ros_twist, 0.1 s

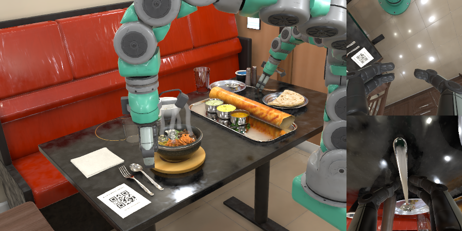R 915 -311 22, 33 25 -91, -59 81 1, 20, tips 0 -19 145, 12 18 147, -12 17 147. L 135 706 331, 0 0 -100, -90 44 0, 36, tips 0 27 129, 12 -26 131, -12 -26 130. Camera -463 977 711, 80 -44 -41, -51 -86 -7

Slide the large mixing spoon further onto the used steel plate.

right_twist: {linear: {x: 0.000, y: -0.001, z: 0.000}, angular: {x: 0.00, y: 0.00, z: 0.00}}
right_gripper: {position: 0.012}
right_thumb: {thumb_x: 0.000, thumb_y: 0.026, thumb_z: 0.010}
right_index: {index_x: 0.000, index_y: -0.021, index_z: 0.000}
right_middle: {middle_x: 0.000, middle_y: -0.021, middle_z: 0.000}
left_twist: {linear: {x: 0.000, y: 0.000, z: 0.000}, angular: {x: 0.00, y: 0.00, z: 0.00}}
left_gripper: {position: 0.036}
left_thumb: {thumb_x: 0.000, thumb_y: 0.000, thumb_z: 0.000}
left_index: {index_x: 0.000, index_y: 0.000, index_z: 0.000}
left_middle: {middle_x: 0.000, middle_y: 0.000, middle_z: 0.000}
